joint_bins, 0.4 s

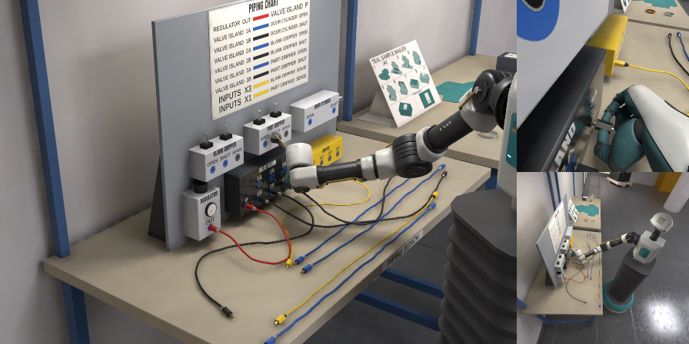R joints 13 43 55 -3 -76 143, 329 -737 43, 34 -39 -86, -81 -59 -5, 1, tips 16 35 106, 18 58 108, 7 45 63, -10 43 56, -22 42 51. Torso joints 414. Base. Camera 909 1140 963, -23 -89 -40, -97 25 -1

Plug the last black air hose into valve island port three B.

135 126 122 124 127 127 0 128 128 128 128 128 128 128 128 128 128 128 128 128 128 128 128 128 128 128
